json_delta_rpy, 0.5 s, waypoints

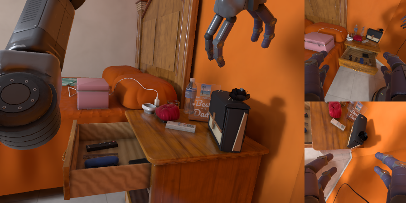R 148 -741 572, 35 -48 -81, -18 -88 44, 117, tips 22 -71 176, 22 66 176, -22 66 176, -22 -66 176. L 648 6 502, 11 -92 -38, -98 -16 12, 151, tips 22 88 176, 22 -88 176, -22 -88 176, -22 88 176. Camera -316 -319 552, 90 -35 -25, -34 -94 7

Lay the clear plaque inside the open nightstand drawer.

{"right": {"position": {"x": 109.8, "y": -41.4, "z": -28.4}, "rotation": {"roll": -6.6, "pitch": 9.5, "yaw": 13.4}, "grip": 0.53, "thumb": {"thumb_x": 0.0, "thumb_y": 16.7, "thumb_z": 0.0}, "index": {"index_x": 0.0, "index_y": -22.2, "index_z": -0.1}, "middle": {"middle_x": 0.0, "middle_y": -22.2, "middle_z": -0.1}, "ring": {"ring_x": 0.0, "ring_y": 22.2, "ring_z": -0.1}}, "left": {"position": {"x": 0.0, "y": 0.1, "z": 0.0}}}
